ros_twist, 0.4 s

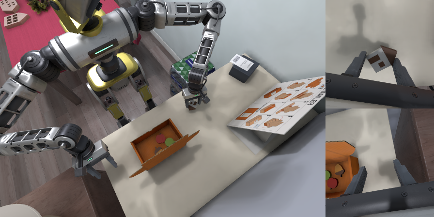R 444 -240 180, 50 -1 -86, 0 -100 0, 60. L 380 261 55, 14 -4 -99, -32 -95 -1, 59. Base. Camera 611 -49 800, -37 20 -91, 57 82 -5

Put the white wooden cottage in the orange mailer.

right_twist: {linear: {x: 0.000, y: 0.000, z: 0.000}, angular: {x: 0.00, y: 0.00, z: 0.00}}
right_gripper: {position: 0.060}
left_twist: {linear: {x: 0.018, y: -0.242, z: 0.103}, angular: {x: 0.00, y: 0.01, z: -0.03}}
left_gripper: {position: 0.051}
cmd_vel: {linear: {x: 0.000, y: 0.000}, angular: {z: 0.000}}
